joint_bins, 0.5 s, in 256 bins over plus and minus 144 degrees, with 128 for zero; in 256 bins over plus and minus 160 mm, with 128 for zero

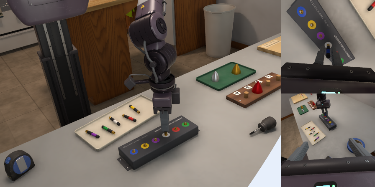R joints 64 82 -70 97 -50 45 -130, 496 -283 1075, 21 83 -52, 95 -31 -11, 110. L joints 95 13 -133 62 -53 23 -158, 594 150 872, 0 0 -100, -83 55 0, 18. Torso joints 791. Camera 1208 -175 1383, -80 34 -50, 44 89 -11

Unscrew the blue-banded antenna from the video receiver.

128 128 128 128 128 128 128 255 127 128 129 128 127 127 132 0 128
